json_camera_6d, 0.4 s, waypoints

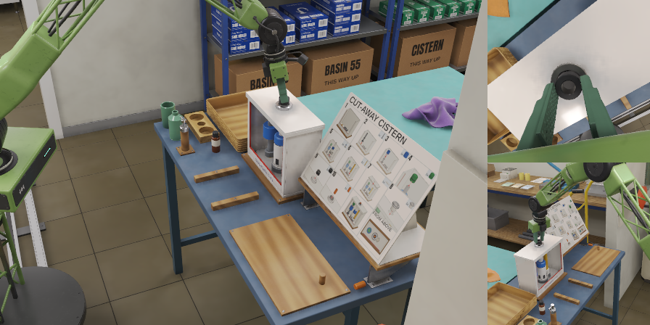R 126 -196 1813, 21 81 55, 6 55 -84, 31. Base. Camera 1908, 0 -83 -56
{"arm": {"position": [0.126, -0.196, 1.813], "rotation": [0.976, -0.205, -0.069, 0.056, 0.547, -0.835], "gripper": 0.031}, "base": [0.000, 0.000, 0.000]}

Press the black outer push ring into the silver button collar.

{"arm": {"position": [0.126, -0.188, 1.818], "rotation": [0.976, -0.205, -0.069, 0.056, 0.547, -0.835], "gripper": 0.000}, "base": [0.000, 0.000, 0.000]}
